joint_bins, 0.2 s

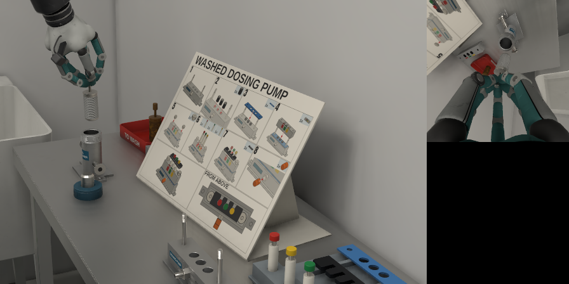R joints -25 5 135 1 14 -72, 485 200 211, 39 19 -90, -14 98 14, 7, tips 0 -12 146, 12 -4 147, 7 8 146, -7 10 146, -12 -4 146. Torso joints 759. Camera 64 -1236 621, 42 84 -35, 90 -44 2

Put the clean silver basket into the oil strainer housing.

135 124 134 137 127 114 0 128 128 128 128 128 128 128 128 128 128 128 128 128 128 128 128
